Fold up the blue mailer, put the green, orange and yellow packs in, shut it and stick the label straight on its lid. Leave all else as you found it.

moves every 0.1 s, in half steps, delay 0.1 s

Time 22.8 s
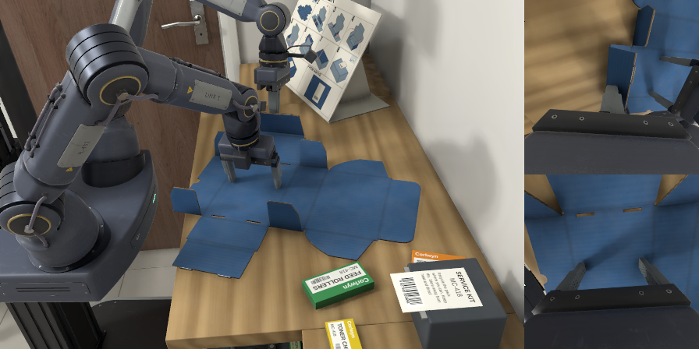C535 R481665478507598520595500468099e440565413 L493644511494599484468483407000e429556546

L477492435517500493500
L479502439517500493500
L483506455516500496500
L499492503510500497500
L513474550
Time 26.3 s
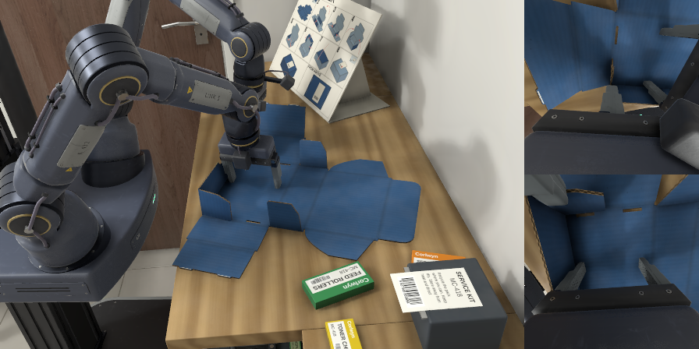C535 R481665478507598520595500468099e440565413 L478650503488599504467500405000e429554540

hold
hold
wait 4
L506480499497500490500
L522454495493500479500
L549452485494500480500
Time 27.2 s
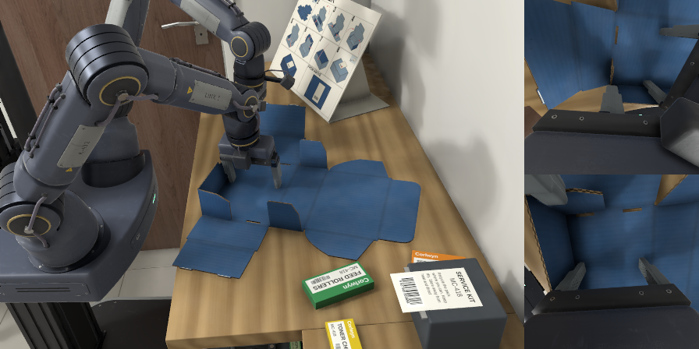C535 R481665478507598520595500468099e440565413 L480647502493600502467500405000e425553541

L572472478497498490500
L585490473
L587500472
L589502471
L588504469
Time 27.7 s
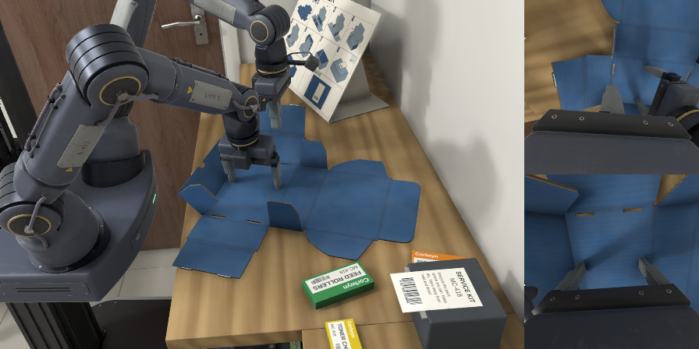C535 R481665478507598520595500468099e440565413 L500642496499600500468500405000e439560533

L588504469
L589508471
L580526476
L568548482
L544566490
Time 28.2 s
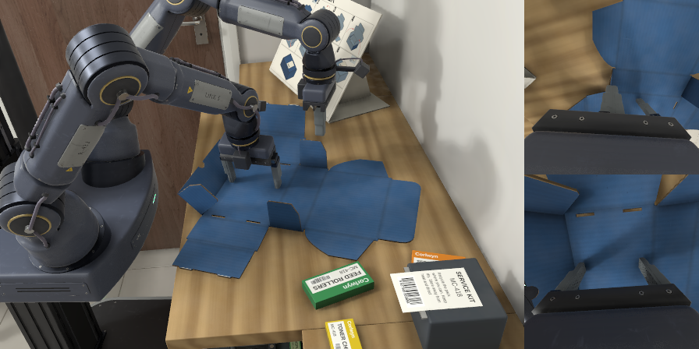C535 R481665478507598520595500468099e439565413 L524646488499600500468500405000e457575522

L519570497
L491542505
L475506509
L472480511498500496500
L471470509498500496500
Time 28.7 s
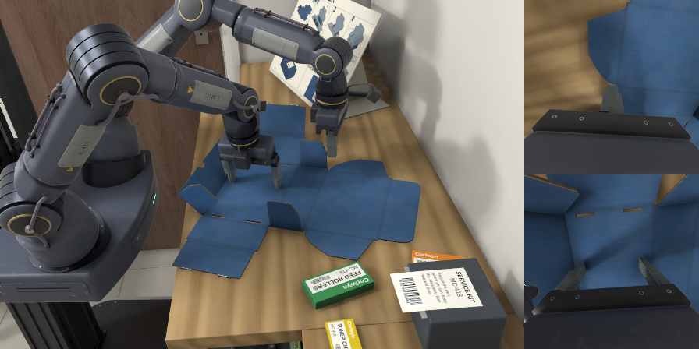C535 R481665478507598520595500468099e439565413 L525656488500600500468500405000e457575523

L463468511498500492500
L456472512495500487500
L445478516494500485500
R497522499 L441486518494500485500
L442496519497500486500
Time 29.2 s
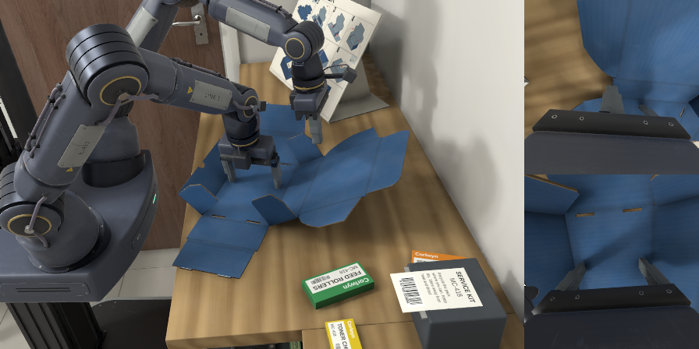C535 R481665478507598520595500468099e440565413 L515648491513599495468500405000e442561532

L448506516495500487500e451470535
L449514516495500487500
L453520514496500488500
L461526512497500495500
R496516497500500500487 L469528510499500498500
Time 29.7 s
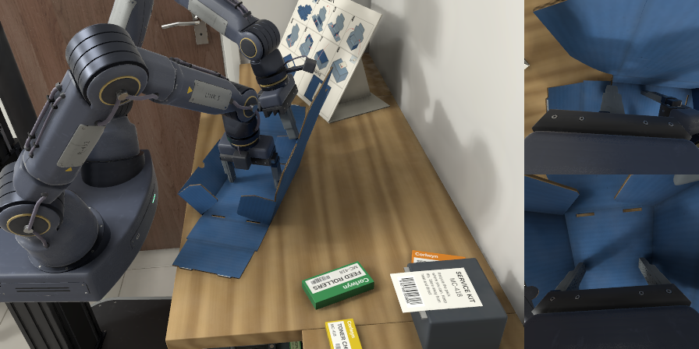C535 R481665478507598520595500468099e440565413 L502648495528596491468500405000e430554539

R491484491 L481524508
R483444482 L495518503
R483412477
R478410475
R466422466496500497500
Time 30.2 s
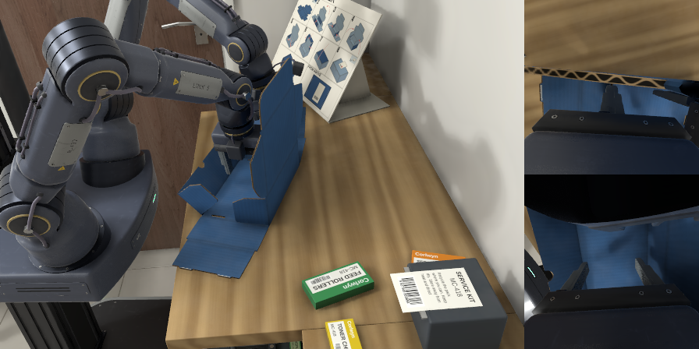C535 R478652474507598520595500468086e429559407 L500649496528596491468500405000e428554540

R452440456494502494500
R438466447495502491500
R429484443493502488500
R425494440492502489500
R432500443492502489500
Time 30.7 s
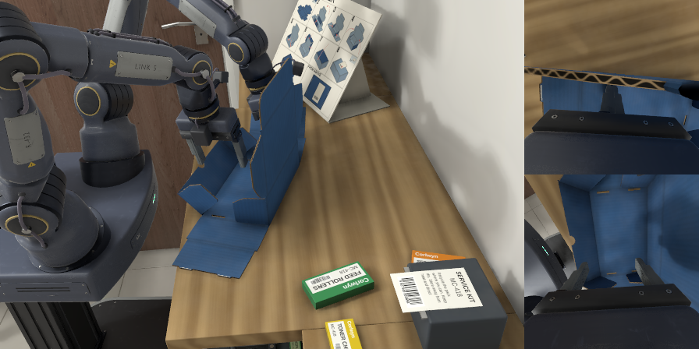C535 R463641460516598515594490467086e404550399 L500649496528596491468500405000e428554540

R443520453493502490500
R465536469494502494500
R502532478
R532518483
R544504486
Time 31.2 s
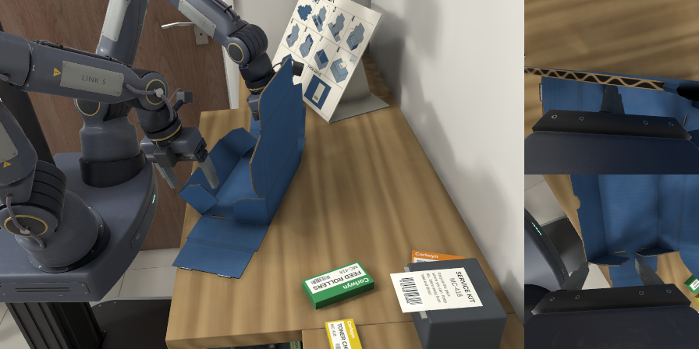C535 R455647450522597510592483466086e396549397 L500649495528596491468500405000e428554540

R544496486
R544500486
R543508484
R538514487501500502500
R532520488501498506500
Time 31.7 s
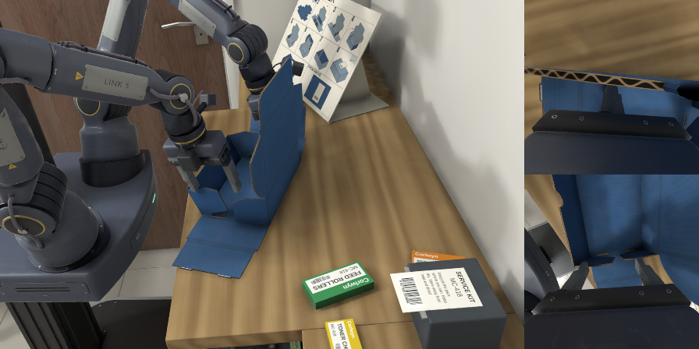C535 R466647447521597511593484466086e403551397 L500649495528596491468500405000e428554540

R525524491504498512500
R519526492504496516500
R509526495504496516500
R501524497502496512480 L499508503501500502540
R499522498 L493480517503500510540
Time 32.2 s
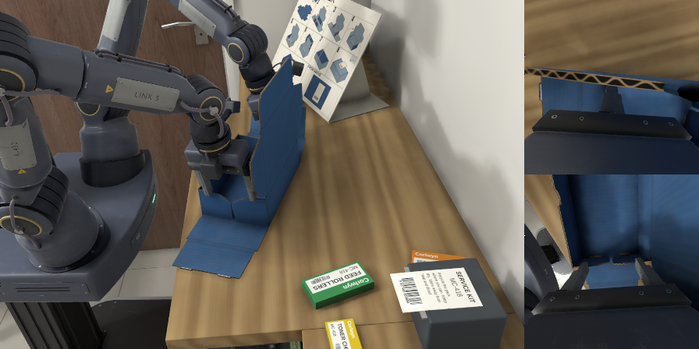C535 R471650446506598517595500468086e413554395 L500649496528596491468500405000e428554539

R497520499498500501500 L486446537505500518540
R495520498 L485428553505500522540
R493520499 L489436565505502522540
L499462580503502519540
L508486588501500515500
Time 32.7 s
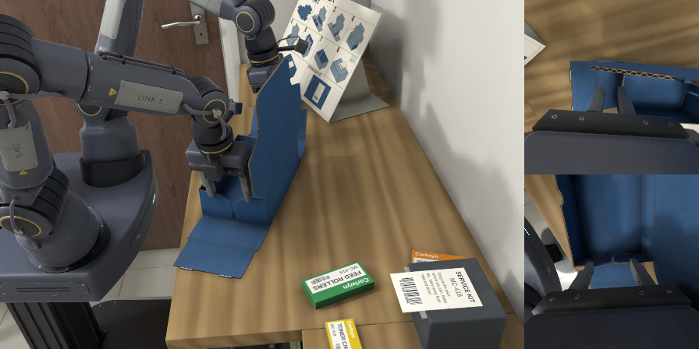C535 R471650446506598518595500468068e412554395 L497636508512599495467499405037e424553545

L514500590499500514500
L516504589498500513500
L513516584497500511500
L510530570495500512500
L505550536493500508500
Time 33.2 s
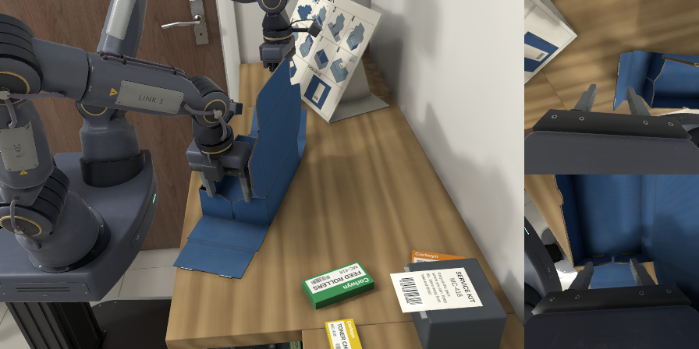C535 R471650446506598517595500468068e412554395 L501638532499600492468492406056e429557551

L499562507491500505500
L497542495494500501500
L498516496
L498500496500500500500
hold
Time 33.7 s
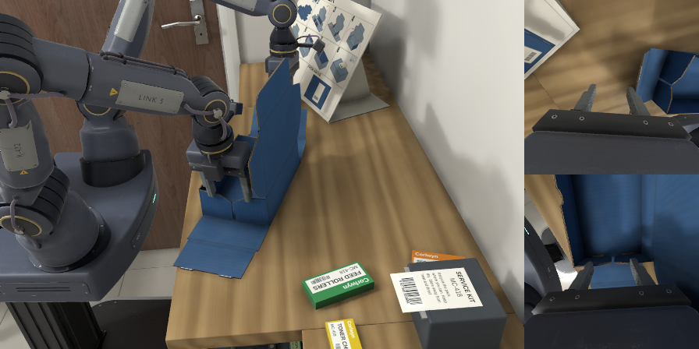C535 R471650446506598517595500468068e412554395 L501648535496599487468486406056e432560552

hold
hold
hold
L492496472493500499500
L485492447487498498500
L481488435488498495500
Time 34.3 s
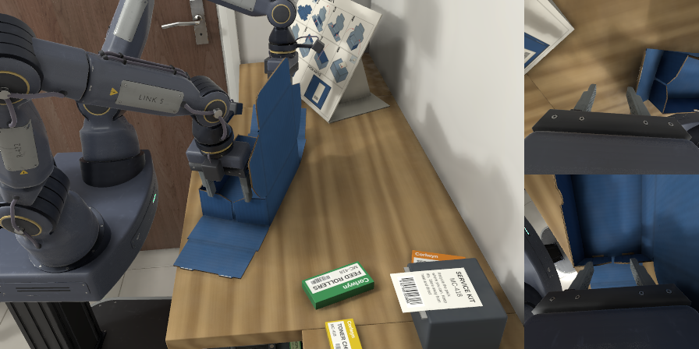C535 R471650446506598517595500468068e412554395 L500647529496598482469482407056e431559552

L483484439492498493500
L487482441498498488500
L490484435501498481500
L491488437505496479500
L491490441507496478500
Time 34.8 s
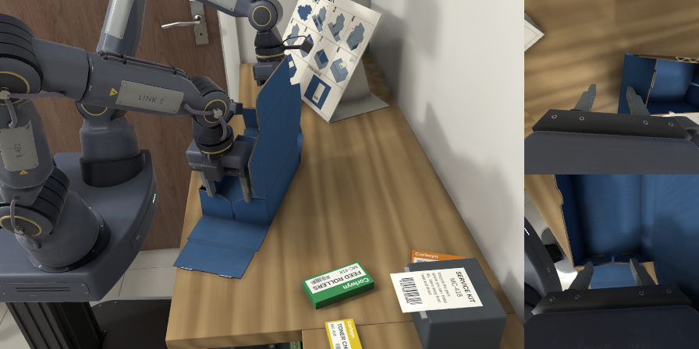C535 R471650446506598517595500468068e413554395 L496643513509598481469485406056e424554549

L494498442506498477500
L493504440504498478500
L494510442504498478500
L499518446503498476500
L508532464500498470500
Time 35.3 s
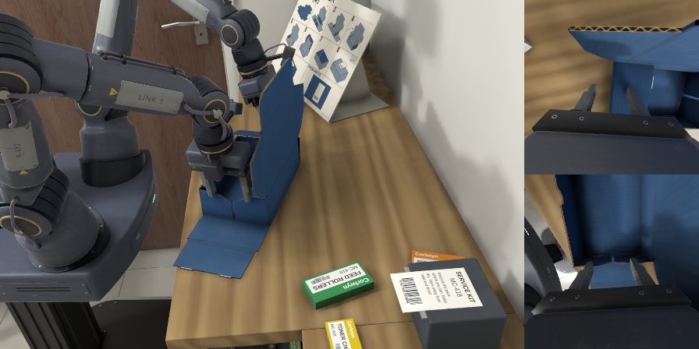C535 R471650446506598517595500468068e413554395 L495645497533593486468497405056e420551544

L516544483498498467500
L518552495495498469500
L517558502494500476484
L511554503497500486500
L505548504
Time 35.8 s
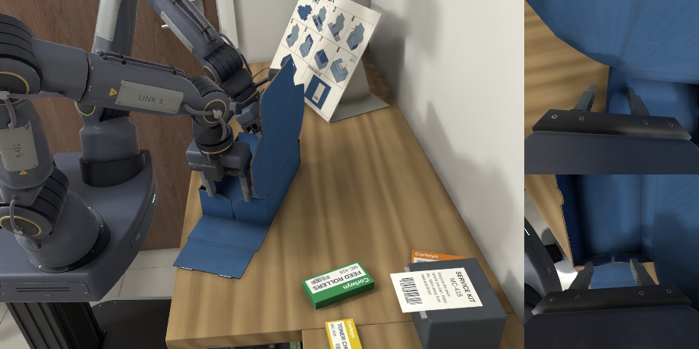C535 R471650446506598518595500468068e412554395 L498657495551584482468499405048e423551534

L500528504
hold
hold
L502500504500500500467
L501500502
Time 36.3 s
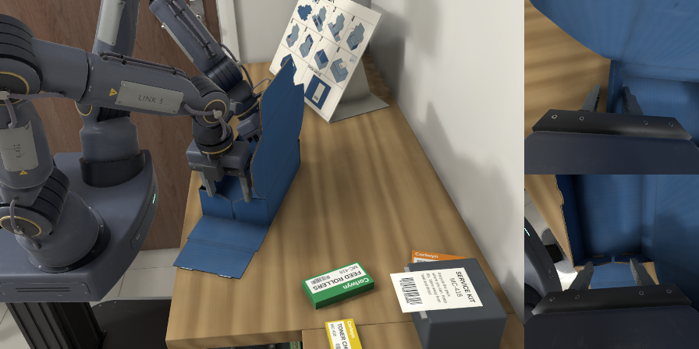C535 R471650446506598518595500468067e412554395 L498661495552584482468499405020e425551530

hold
hold
hold
L502506504
L500512504
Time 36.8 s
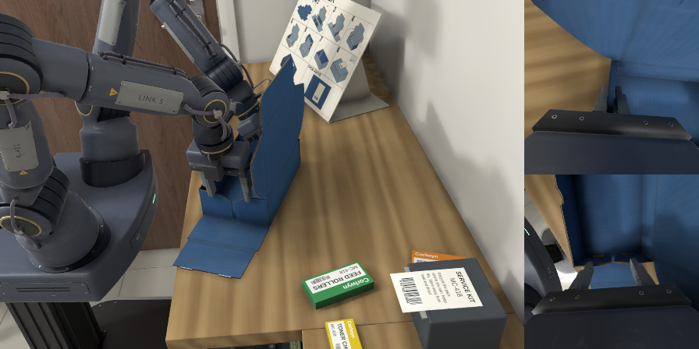C535 R471650446506598518595500468067e413554395 L499661496552583482468499405011e425551530

hold
L499512503503500501492
hold
L499512503501498502504
hold
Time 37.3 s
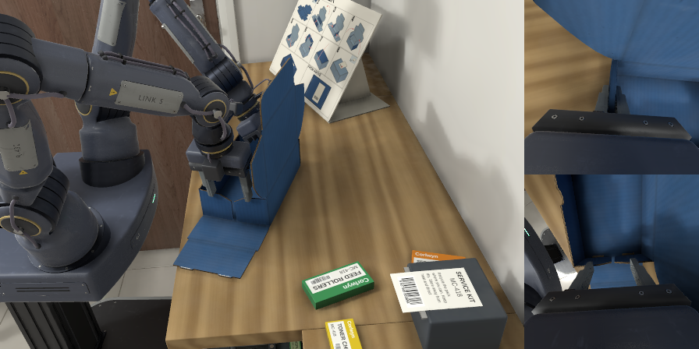C535 R471650446506598518595500468067e413554395 L499661496552583482468499405009e425551528

hold
hold
L500510500501500502504
hold
hold
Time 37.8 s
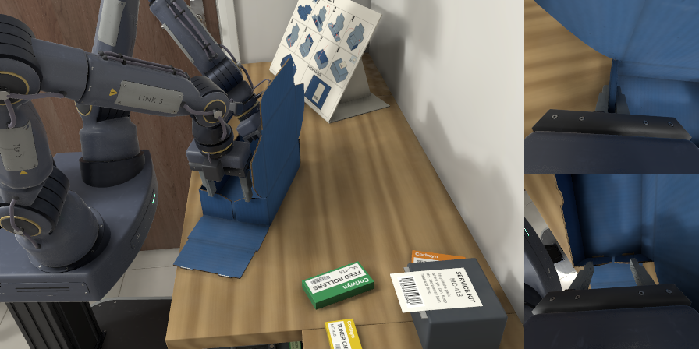C535 R471650446506598518595500468067e413554395 L499661496552583482468500405009e425551528

hold
R497510499 L500516500501500502508
R496504500 L500522500
R496502500 L500526500
L498530501502498504500
